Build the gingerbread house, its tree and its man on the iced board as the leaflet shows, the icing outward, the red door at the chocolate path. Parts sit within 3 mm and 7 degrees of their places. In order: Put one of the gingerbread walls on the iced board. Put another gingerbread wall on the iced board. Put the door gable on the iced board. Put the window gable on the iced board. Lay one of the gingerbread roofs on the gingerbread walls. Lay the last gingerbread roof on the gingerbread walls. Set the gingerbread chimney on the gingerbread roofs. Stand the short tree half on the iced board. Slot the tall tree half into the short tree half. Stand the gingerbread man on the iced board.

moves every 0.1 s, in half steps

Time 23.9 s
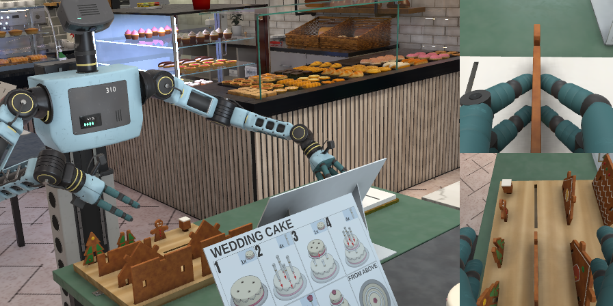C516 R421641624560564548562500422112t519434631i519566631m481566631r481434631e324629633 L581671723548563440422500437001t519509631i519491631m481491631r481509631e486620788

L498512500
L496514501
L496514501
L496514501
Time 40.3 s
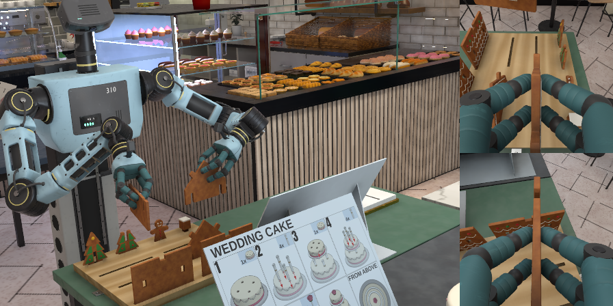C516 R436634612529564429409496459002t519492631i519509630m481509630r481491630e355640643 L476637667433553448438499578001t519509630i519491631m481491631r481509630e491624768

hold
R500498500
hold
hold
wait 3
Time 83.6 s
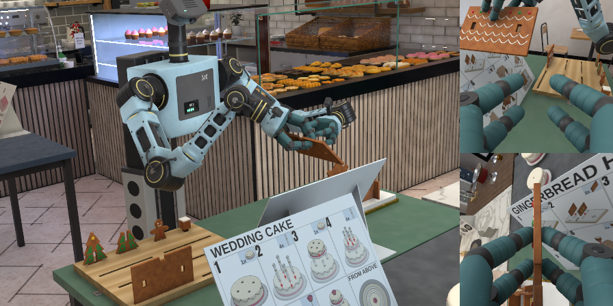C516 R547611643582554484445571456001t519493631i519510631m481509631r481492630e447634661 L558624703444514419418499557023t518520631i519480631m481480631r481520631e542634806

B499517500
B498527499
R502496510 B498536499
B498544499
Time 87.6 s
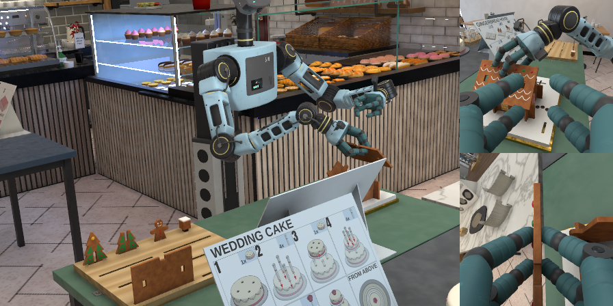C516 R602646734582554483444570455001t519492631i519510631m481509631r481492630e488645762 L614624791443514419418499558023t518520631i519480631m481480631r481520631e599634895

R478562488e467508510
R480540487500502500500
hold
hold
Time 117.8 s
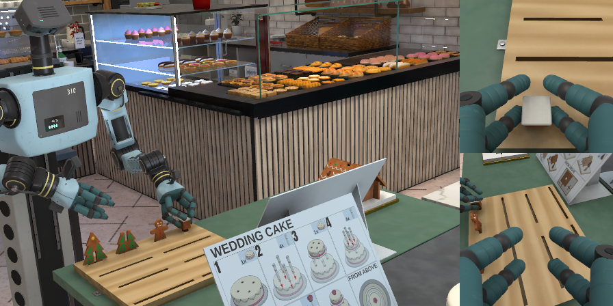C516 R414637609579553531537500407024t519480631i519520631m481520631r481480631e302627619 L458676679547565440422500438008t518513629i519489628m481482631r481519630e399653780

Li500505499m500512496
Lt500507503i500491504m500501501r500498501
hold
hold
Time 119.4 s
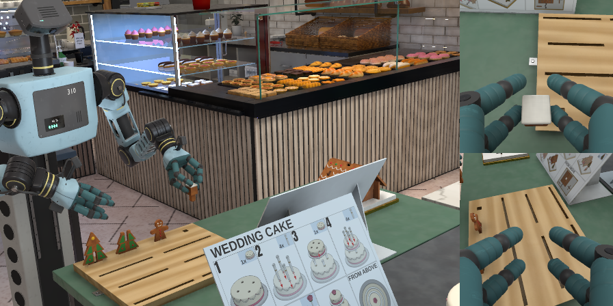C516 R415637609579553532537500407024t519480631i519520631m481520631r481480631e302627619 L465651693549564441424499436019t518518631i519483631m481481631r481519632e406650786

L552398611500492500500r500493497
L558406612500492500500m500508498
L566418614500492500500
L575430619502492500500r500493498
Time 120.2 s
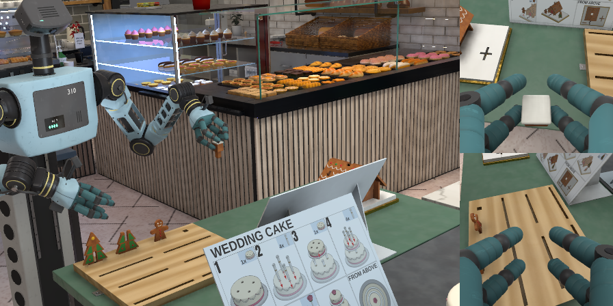C516 R415637609579553531537500407024t519480631i519520631m481520631r481480631e302627619 L487629728553565445429499430019t518518631i519483631m481481632r481519631e414643797

L606492620500490500500
L608496617500490500500m500509497
L611498615500488500500m500509497r500490497
L613498610502488498500
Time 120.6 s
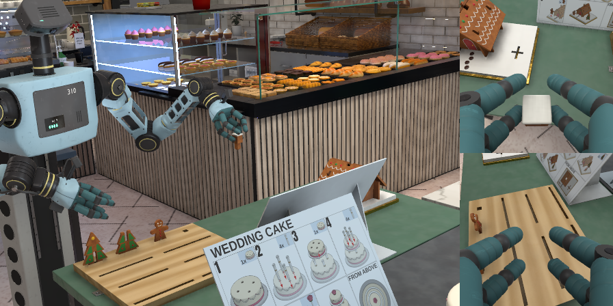C516 R415637609579553531537500407024t519480631i519520631m481520631r481480631e302627619 L503628746555565448432499427019t518518631i519483631m481482632r481519632e418640800

L618498605502488498500r500489497
L621500603502490498500
L625500598500490498500m500510496r500489496
L628500594500490498500r500489496
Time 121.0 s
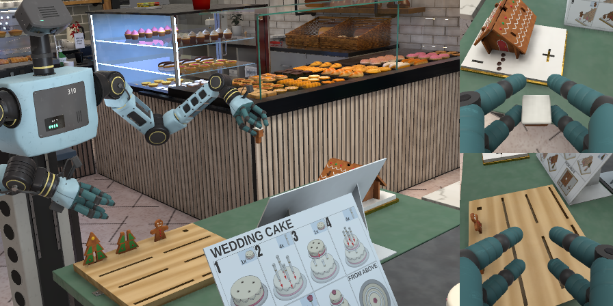C516 R415637609579553531537500407024t519480631i519520631m481520631r481480631e302627619 L521628762558565450435499424019t518518631i519483631m481481632r481519632e426634801

L629498587500488498500
L630498585502488500500r500489496
L621498578m500511496
L603500567502490498500r500489496
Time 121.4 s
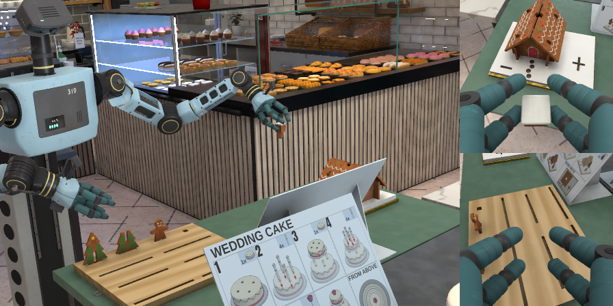C516 R415637609579553531537500407024t519480631i519520631m481520631r481480631e302627619 L541628774560565453439499421019t518518631i519483631m481481631r481518631e438624800

L574500552502492498500m500512496r500488496
L542498533
hold
hold
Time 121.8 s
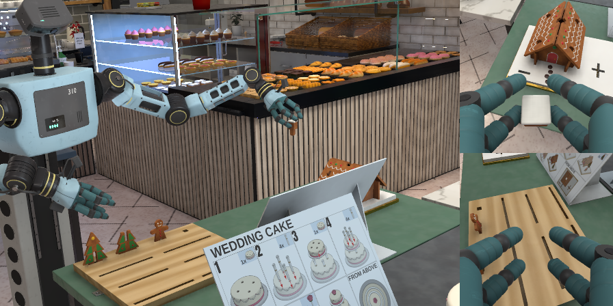C516 R415637609579553531537500407024t519480631i519520631m481520631r481480631e302627619 L551628781562564454441499419019t518518631i519483631m481481631r481518631e444617799

Lm500513496
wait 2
Lr500487496
Lm500514496
L495498497
Lr500487495
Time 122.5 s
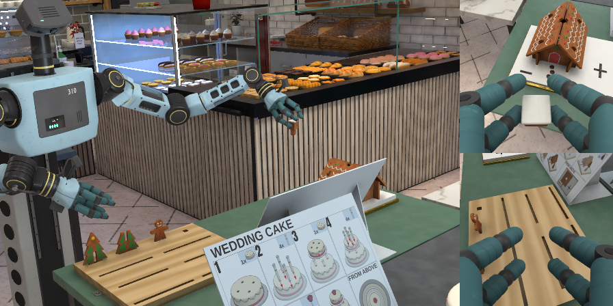C516 R415637609579553531537500407024t519480631i519520631m481520631r481480631e302627619 L551628781562564455442500419019t518518631i519483631m481481631r481519631e444617799

hold
Lm500514495r500486495
hold
hold
Lm500515495 B502503496
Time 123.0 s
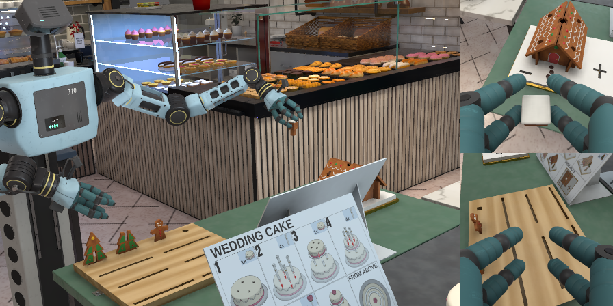C516 R415637609579553531537500407024t519480631i519520631m481520631r481480631e302627619 L551628781562564455442500419019t518518631i519483631m481481632r481518631e444617799

Lr500486495 B509512483
L500500500m500515494 B520524466
B530536450
B536542441
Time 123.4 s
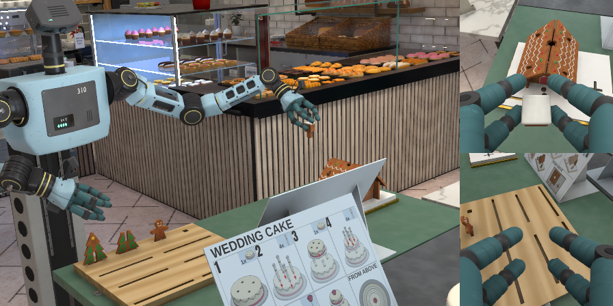C516 R414637606582553523527500404024t519480631i519520631m481520631r481480631e304627626 L568628762557564449433500425019t518518631i519483631m481482631r481519631e460617792

Lm500515494r500485494 B537544437
B535541441
Lm500516494 B528534451
B519523467
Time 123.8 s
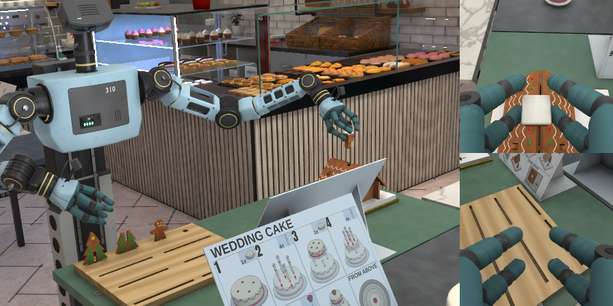C516 R416637601584553510512500401024t519480631i519520631m481520631r481480631e309627639 L592629731548565441423499437019t518518631i519483631m481482631r481519631e491617777

Lr500484494 B508510485
hold
hold
hold
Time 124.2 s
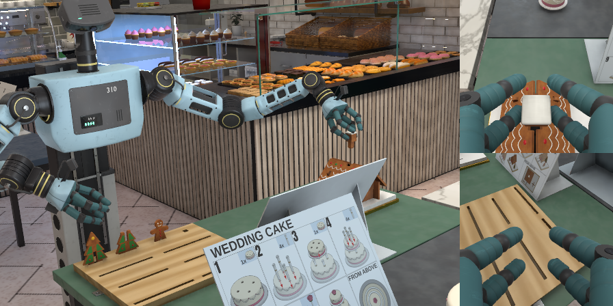C516 R414636600584553509510500401024t519480631i519520631m481520631r481480631e309627641 L592627728548564440422500438019t518518631i519483631m481482631r481519631e495617774

hold
hold
Lm500517493r500483494
hold
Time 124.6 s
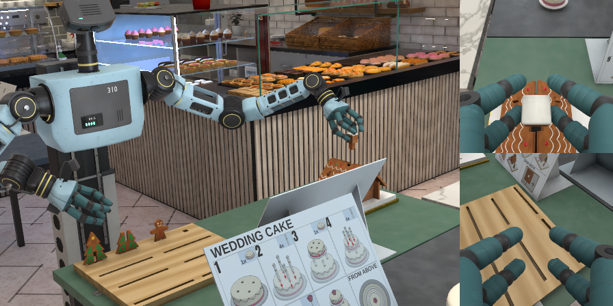C516 R415637600584553509510500401024t519480631i519520631m481520631r481480631e310627640 L593629728547564440422500438019t518518631i519483631m481482631r481519631e495617774

hold
hold
hold
hold
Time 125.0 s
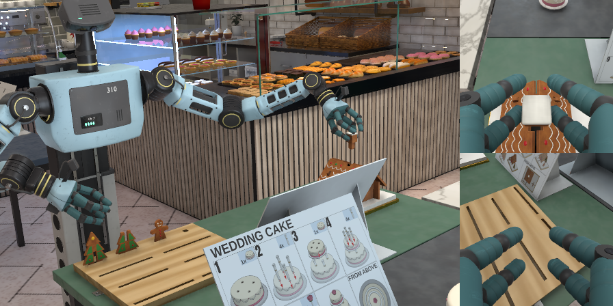C516 R415637600584553509510500401024t519480631i519520631m481520631r481480631e309627640 L593628728548564440422500438019t518518631i519483631m481482631r481519631e495617774

Lr500482493
Lm500517493
L495510505
L493534507498500498500
L492554510m500518493r500481493
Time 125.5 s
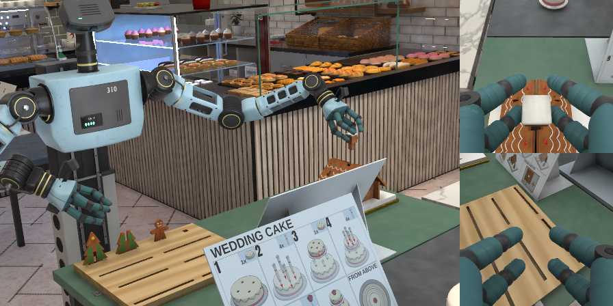C516 R415637600584553509510500401024t519480631i519520631m481520631r481480631e309627640 L593630728548564440422500438019t518518631i519483631m481482631r481519631e494617774

L492562510
L493552507
L495532505
hold
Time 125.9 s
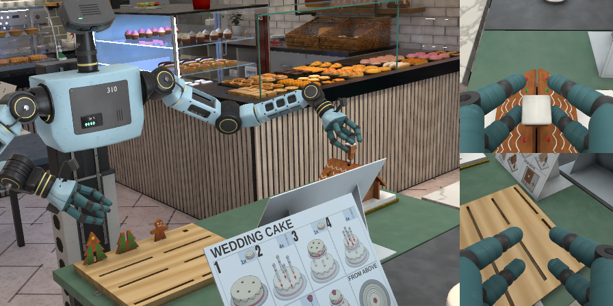C516 R415637600584553509510500401024t519480631i519520631m481520631r481480631e309627640 L592638729548563439422500438019t518518631i519483631m481482631r481519631e492621775

L496504501500502500500
Lr500480493
hold
L498498500
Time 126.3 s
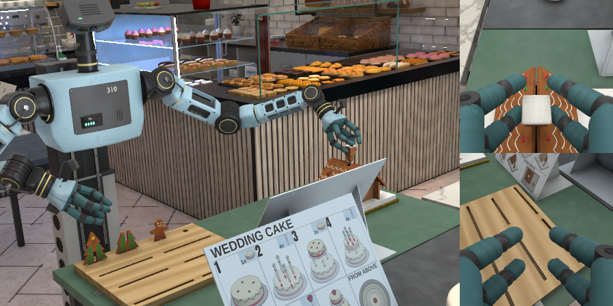C516 R415637600584553509510500401024t519480631i519520631m481520631r481480631e309627640 L592639729547563439421500438019t518518631i519483631m481482631r481518632e492622775

Lr500480492
L498500500m500519493
L498504500
L498510500498498500500
L498512500
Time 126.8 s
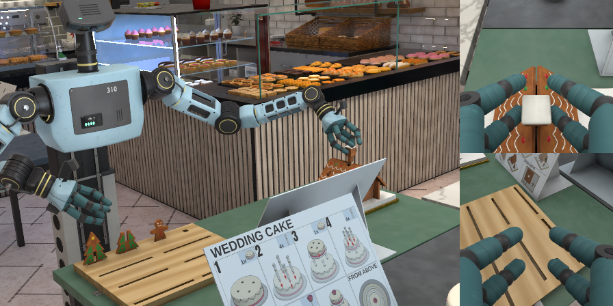C516 R415637600584553509510500401024t519480631i519520631m481520631r481480631e309627640 L592640729547563439421499438019t518518631i519483631m481482631r481518632e492622774

L498514500
L498514500r500479491
L498514500
L498514500m500520492
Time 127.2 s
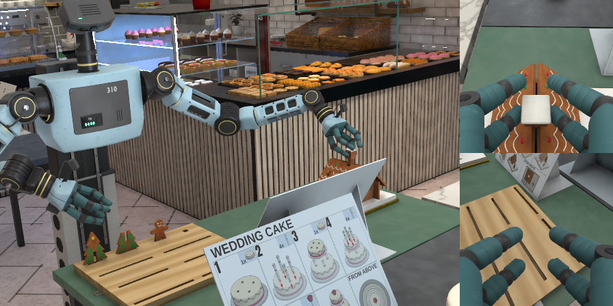C516 R415637600584553509510500401024t519480631i519520631m481520631r481480631e309627640 L592642729548563439422499438019t518518631i519483631m481481631r481518631e491623774

L496514501
L496514501
L496514501
L498514500
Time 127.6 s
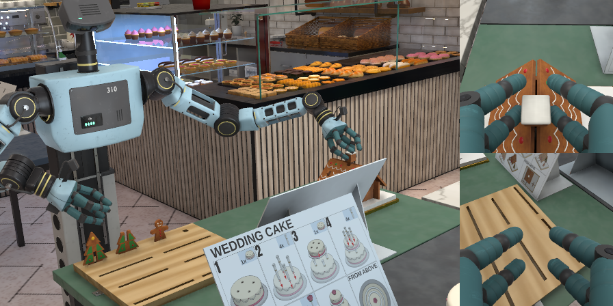C516 R415637600584553509510500401024t519480631i519520631m481520631r481480631e309627640 L592645729548563439422499438019t518518631i519483631m481481631r481518631e491623774

L498512500
L498510500
Lm500521491
Lr500479491
hold
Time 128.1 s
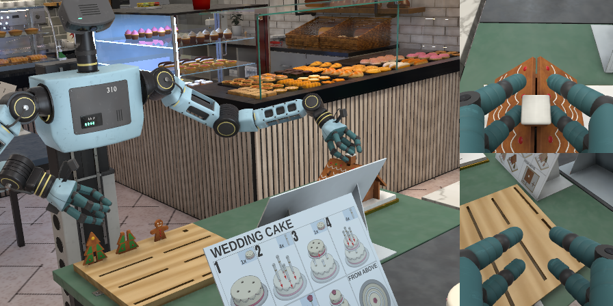C516 R415637600584553509510500401024t519480631i519520631m481520631r481480631e310627640 L592646729548563439422499438019t518518631i519483631m481482631r481518631e491624774

hold
Lt500511500i500489500m500510494r500490493
Lt500516500i500483500m500502495r500498495
Lm500500496r500501496
L498498502m500497498r500503498
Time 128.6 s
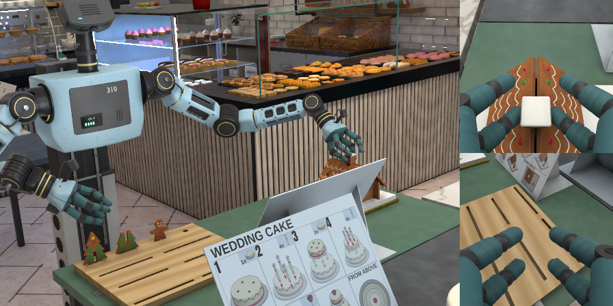C516 R415637600584553509510500401024t519480631i519520631m481520631r481480631e310627640 L592647729548563439422499438045t518531631i519470631m481480628r481519628e491624773

Li500496500m500495500r500505500
Lm500493501r500507501
Lm500490502r500511502
Lm500490503r500510503
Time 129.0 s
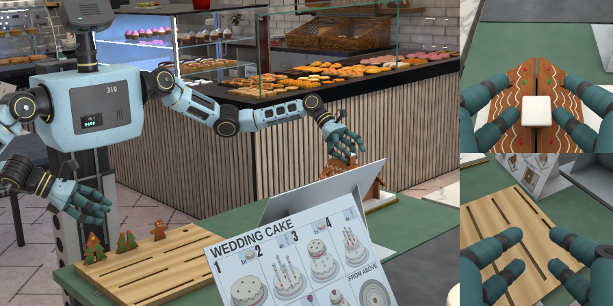C516 R415637600584553509510500401024t519480631i519520631m481520631r481480631e309627640 L592647729548563439422499438051t518534631i519466631m481474629r481526629e491624774

Lr500508502
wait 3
Lm500499500
hold
hold
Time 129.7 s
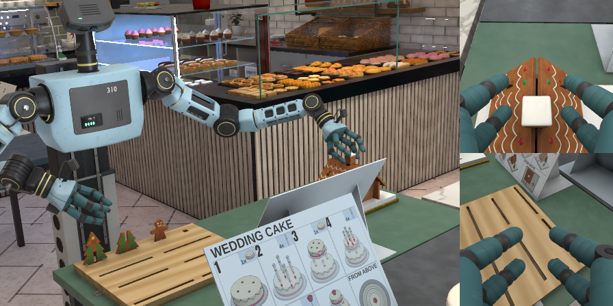C516 R415637600584553509510500401024t519480631i519520631m481520631r481480631e309627640 L592647729548563439422499438051t518534631i519466631m481466631r481534631e491624774

L492474510
L483450517
L464430516500504500500
L444428508502510500500
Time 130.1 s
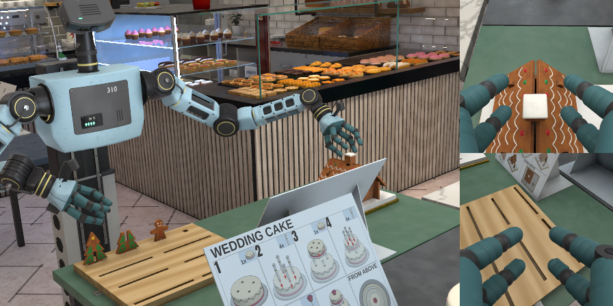C516 R415637600584553509510500401024t519480631i519520631m481520631r481480631e309627640 L589640731547563438421499438051t518534631i519466631m481466631r481534631e490624776

L420442481502520500500
L399462457502528502500
L383482435502534502500
L375492424503538504500t500494500i500506500m500506500r500494500
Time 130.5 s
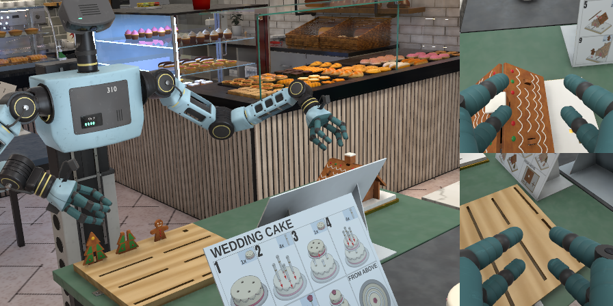C516 R415637600584553509510500401024t519480631i519520631m481520631r481480631e310627640 L575634725539564434414500449051t518534631i519466631m481466631r481534631e486627780

L373496421505540503500t500488500i500512500m500512500r500488500
L372498419505540503500t500488500i500512500m500512500
L370500417505540503500t500498500i500502500m500503500r500498500
L370500417503540504500t500494499i500509498m500509498r500491499
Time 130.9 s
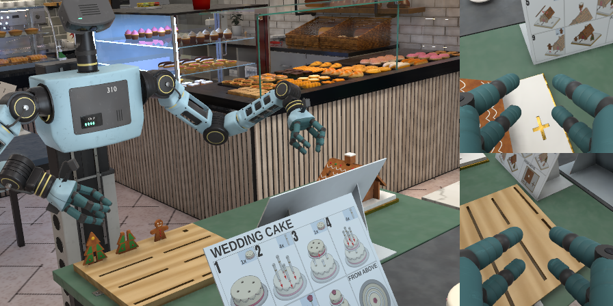C516 R415637600584553509510500401024t519480631i519520631m481520631r481480631e310627640 L555634712525566429405500468032t518524631i519476631m481476631r481525631e481632780

L370500417503540504500t500498500i500502500m500503500r500498500
L370498417502540502500t500492498i500510497m500510497r500491498
L370498417504540501500t500499501i500501501m500500501r500499501e493510493
L370500417504540501500t500496499i500505499m500505499r500494499
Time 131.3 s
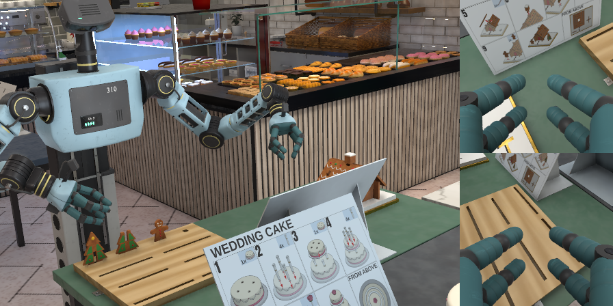C516 R415637600584553509510500401024t519480631i519520631m481520631r481480631e310627640 L536634699510568428401500487020t518518631i519482630m481482630r481519630e478635779

L370500419504540501500t500502501i500498501m500497501r500501501
L368500419502540502500i500498501
L367498422502540502500r500503501
L367498424502540502500
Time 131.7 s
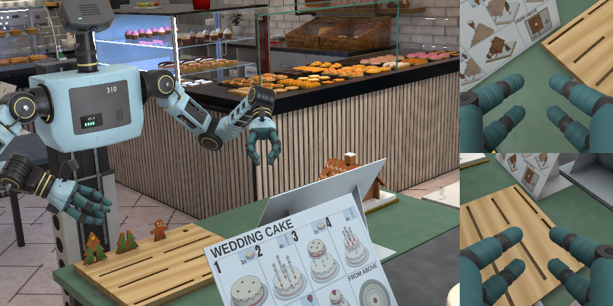C516 R415637600584553509510500401024t519480631i519520631m481520631r481480631e310627640 L516634686495570429400500507023t518520631i519480631m481480631r481519631e478636777

L365498426504540501500
L364498428504540499500
L362502432504540499500
L361506437502540500500
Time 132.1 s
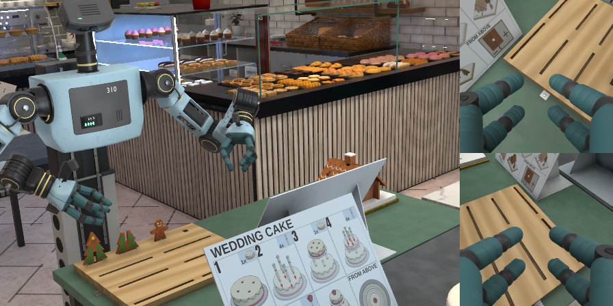C516 R415637600584553509510500401024t519480631i519520631m481520631r481480631e310627640 L495634675481572433404501527023t518520631i519480631m481480631r481520631e480637771

L360516443502538500500
L359524447502538500500
L360534451502536500500
L360544455502536500500
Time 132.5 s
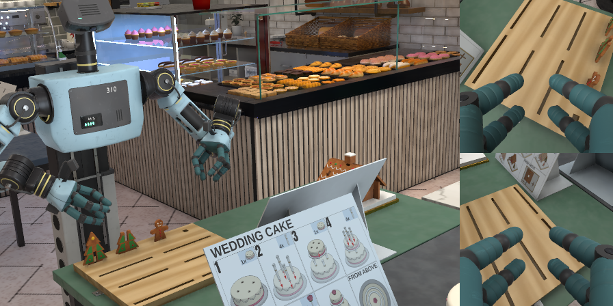C516 R415637600584553509510500401024t519480631i519520631m481520631r481480631e309627640 L474638667469573439411500545023t518520631i519480631m481480631r481520631e479639764

L363554461502534500500
L364560465502534498500
L364562467502532498500e460528458
L365564469502532498500
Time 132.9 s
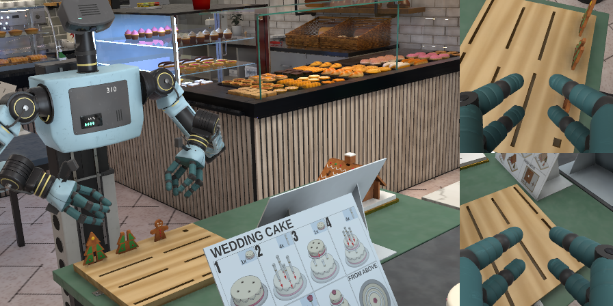C516 R415637600584553509510500401024t519480631i519520631m481520631r481480631e309627640 L454648661461575446420501560023t518520631i519480631m481480631r481520631e474643759

L365566469502532498500
L367566468502532498500
L369568468502532498500
L375568471502530498500
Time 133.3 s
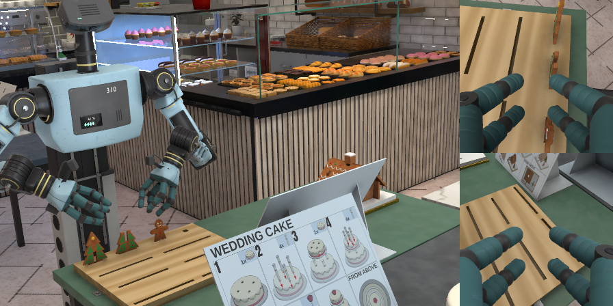C516 R415637600584553509510500401024t519480631i519520631m481520631r481480631e309627640 L433658656453576455431501572023t518520631i519480631m481480631r481520631e468646752

L396566473502524498500
L419562479502518500500
L449546487
hold
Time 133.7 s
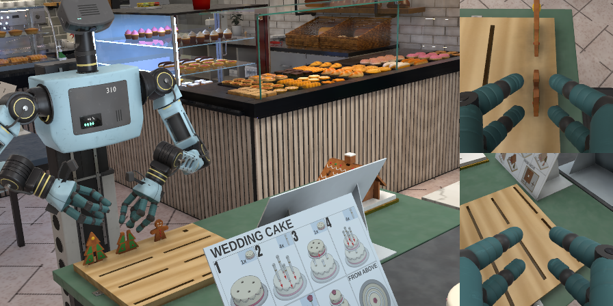C516 R415637600584553509510500401024t519480631i519520631m481520631r481480631e309627640 L421667652450577460438500578023t518520631i519480631m481480631r481520631e462648746

hold
hold
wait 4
L503500504
hold
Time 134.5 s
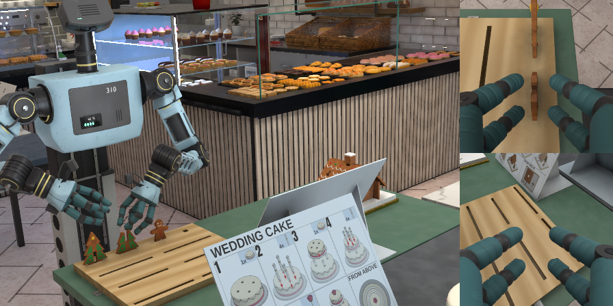C516 R415637600584553509510500401024t519480631i519520631m481520631r481480631e310627640 L420668652449577460438500579023t518520631i519480631m481480631r481520631e462649746

hold
hold
hold
L496520499
L493540493t500497500i500503500m500503500r500497500
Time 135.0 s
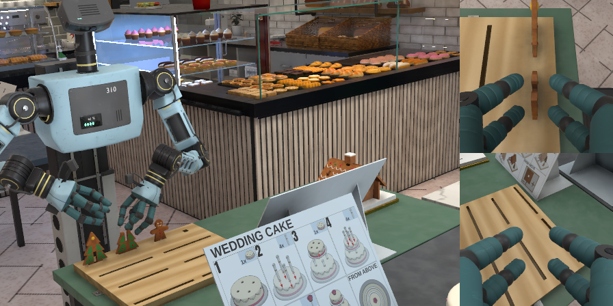C516 R415637600584553509510500401024t519480631i519520631m481520631r481480631e310627640 L421668652449577460438500579023t518520631i519480631m481480631r481520631e462649746

L488556490t500496499i500506499m500505499r500494499
L488558490t500498500i500502500m500503500r500497500
L491544493t500495499i500507498m500506499r500493498
Lt500501500i500499500m500500501r500501500
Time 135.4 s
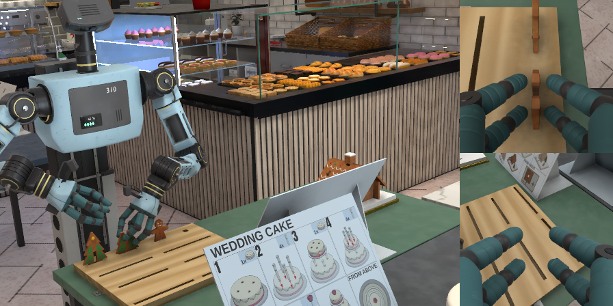C516 R415637600584553509510500401024t519480631i519520631m481520631r481480631e309627640 L419677650449577460438500579016t518516631i519484631m481484630r481516631e460649746

Lt500501500
Lt500496501i500503501m500503501r500497501
Lt500496501i500503501r500497501
Lt500495500i500504500m500505500r500496500
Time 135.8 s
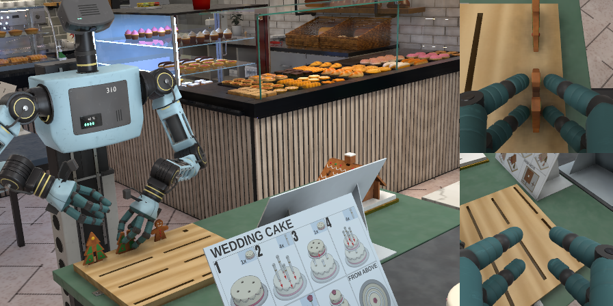C516 R415637600584553509510500401024t519480631i519520631m481520631r481480631e309627640 L419678650449577460438500579011t518513631i519486631m481486631r481514631e459650746

Lt500494500i500505500m500505500r500495500
Lt500494500i500505500m500505500r500495500
Lt500494500i500505500m500505500r500495500
Lt500497498i500504498m500504498r500497498
